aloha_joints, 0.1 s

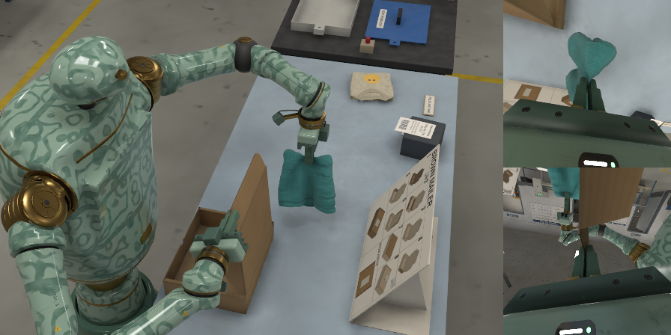R joints 51 49 -60 117 -47 40 70, 390 -18 312, -4 100 1, -93 -4 -37, 2. L joints 83 58 -73 100 125 -119 85, 480 325 224, 0 0 -100, -6 100 0, 5. Torso joints 357. Base. Camera 775 -978 1366, -25 71 -66, 95 32 -1
[1.449, 1.008, -1.281, 1.751, 2.174, -2.085, 1.483, 0.05, 0.896, 0.847, -1.046, 2.039, -0.823, 0.691, 1.216, 0.02, 0.357, 0.000, 0.000, 0.000]

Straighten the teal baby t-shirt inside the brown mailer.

[1.470, 1.068, -1.313, 1.867, 2.196, -2.117, 1.561, 0.03, 0.903, 0.841, -1.051, 2.019, -0.819, 0.703, 1.227, 0.00, 0.357, 0.000, 0.000, 0.000]
